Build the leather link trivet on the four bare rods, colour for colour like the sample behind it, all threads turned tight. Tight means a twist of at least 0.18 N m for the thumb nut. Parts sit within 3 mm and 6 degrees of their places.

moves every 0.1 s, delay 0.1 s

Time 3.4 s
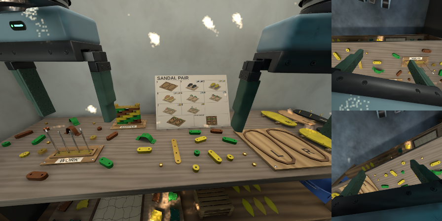C526 R542524281500600500401500514110e604502251 L462521288500600501401500514110e396504276

hold
R500498500e500502503 L500498500
R500493499e498505509 L500494499e500493497
R499488499e498500509 L500488499e500487496
R500483499e498489503 L500482499e500481496
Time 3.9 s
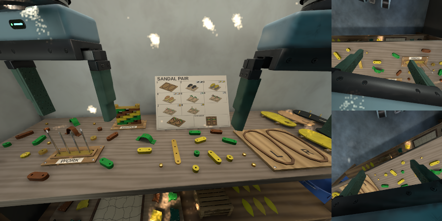C526 R542524281500600500401500514110e604504253 L462521288500600501401500514110e396504276

R500477499e498480497 L500477499501500500500e501478496
R500473499e496477496 L500474500e502477496
R500474500501500500500e497477496 L500474500e502477496
R500478500e498478496 L500478500e501478496
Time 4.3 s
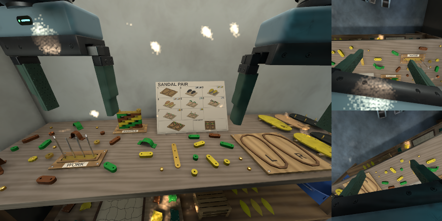C526 R542522284500600501401500514110e603505255 L463519291500600501401500515110e397503276

R500480500500500500500e498479496 L500480500e500480496
R500481501e498480497 L500481500e500481497
R500480500e498480497 L500480500e500480497
R500481500e499480497 L500480501e500480497
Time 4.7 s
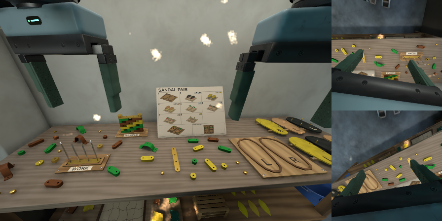C526 R542522286500600500401500514110e602505256 L463519293500600501401500514110e398503277

R500480500e499480497 L500480500e500480497
R500480500e498479497 L500480500e500479497
R500479500e498479497 L500479500e500479496
R500480500e498480497 L500479500e500480497
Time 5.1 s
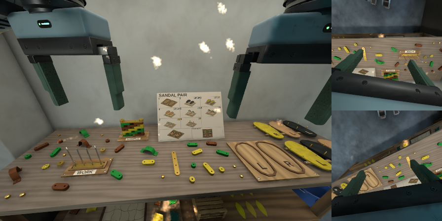C526 R543522288500600500401500514110e602506257 L463520295500600501401500514110e398504278

R500479500e498480497 L500479500e501480497
R500480500e499480497 L500481500e500480497
R500480500e499479497 L500480500e500480497
R500480501e499479497 L500480500e500480497
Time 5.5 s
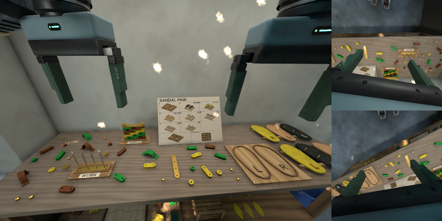C526 R543523291500600500401500514110e602505259 L464520299500600501401500514110e399504280

R500483501e499480497 L500482501e500480497
R500488501e501483497 L500488501e498483498
Re501490499 L500494502499500500500e498490499
R501500502499500500500 L500500502
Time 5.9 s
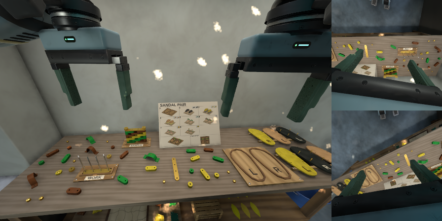C526 R544527296500600500401500514110e602508262 L465524303500600501401500515110e399506283

L500502501
R500498500
hold
hold
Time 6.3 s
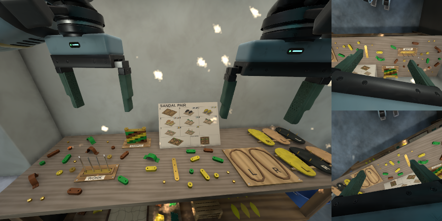C526 R544527296500600499401500514110e602508262 L465524303500600500401500515110e399506283

hold
B501497501
B503494504
B505490506
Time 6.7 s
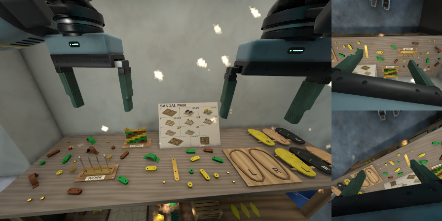C526 R544527296501600500401501514110e603508262 L465524303500600500401500515110e400506283

B506486507
B507483509
B509480511
B510477513
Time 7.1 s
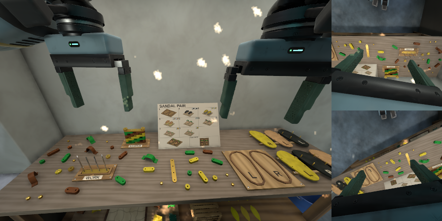C526 R544527296500600500401501514110e602508262 L465524303500600501401500515110e400506283

B511474515
B513471516
B514469517
B515467519
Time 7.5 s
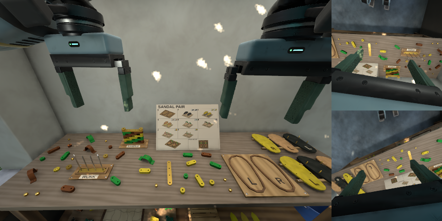C526 R544527296501600500401501514110e601508261 L465524303500600501401500515110e398506283

B516465520
B516464520
B516462520
B517462521
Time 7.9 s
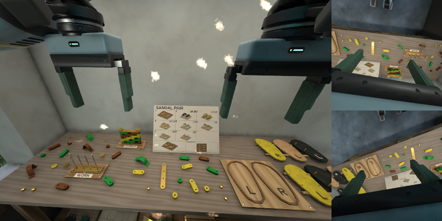C526 R544527296500600499401501514110e602508262 L465524303500600501401500515110e400506283

B518462522
B518462522
B517462521
B517462521
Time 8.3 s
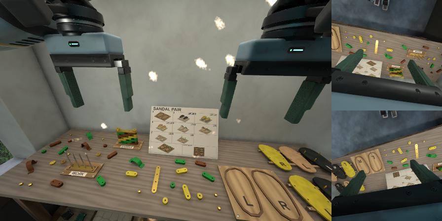C526 R544527296500600499401501514110e602508262 L465524303500600500401500515110e399506283

B516463521
B515465520
B515466519
B515468517
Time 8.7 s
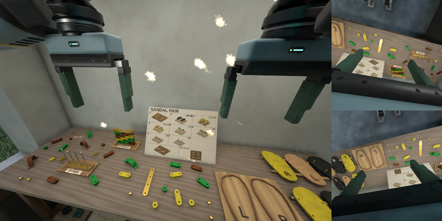C526 R544527296500600499401500514110e602508262 L465524303500600501401500515110e399506283

B513470516
B512473515
B511476514
B509479512
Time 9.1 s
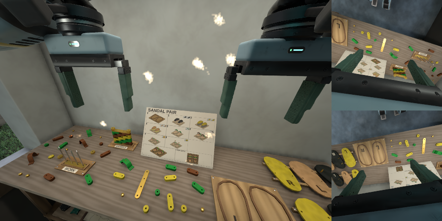C526 R544527296500600500401500514110e602508262 L464524303500600501401500515110e399506283

B508482510
B507485508
B505488506
B503492504
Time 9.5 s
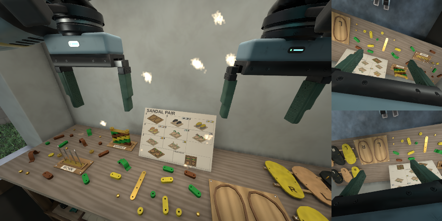C526 R544527296500600499401500514110e602508262 L464524303500600500401500515110e399506283

B501496503
hold
hold
hold
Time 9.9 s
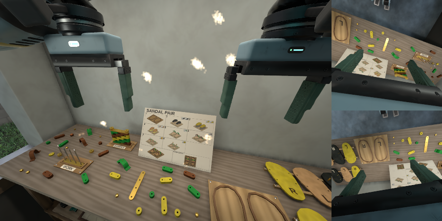C526 R544527296500600500401500514110e602508262 L465524303500600501401500515110e400506283

hold
hold
hold
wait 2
L501500501
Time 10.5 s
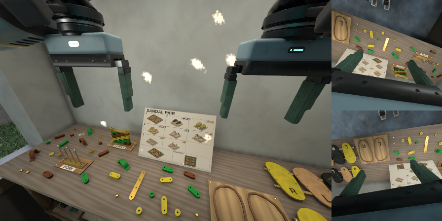C526 R544527296500600500401500514110e602508262 L465524303500600501401500515110e399506283

L502501504502499498500
L503502506503498497500
L504503508504497496500
L506503511505497495500
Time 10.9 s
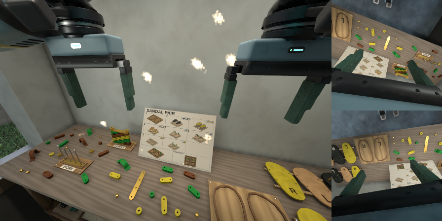C526 R544527296500600500401500514110e602508262 L465525305503600504401503513110e399507283

L507503514506497494500
L508503517507496493500
L509503519508495492500
L510502521510495491500
